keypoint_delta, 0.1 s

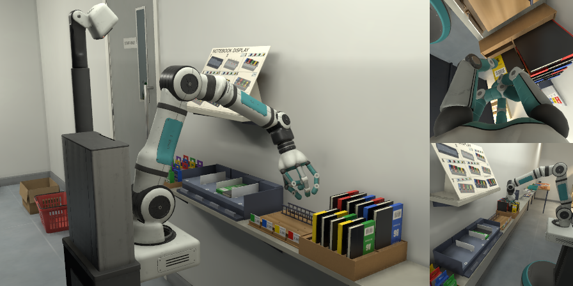R 290 451 1446, 32 88 -35, 61 -47 -64, 41, tips 0 -24 147, -14 4 117, 18 25 146, -17 25 147, 20 7 91. Base. Camera 637, 0 19 98, 100 2 0

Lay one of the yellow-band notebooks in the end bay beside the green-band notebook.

R543493447490501507477512503t500500500i497502495m500500500r500500500l500499503 B500500500
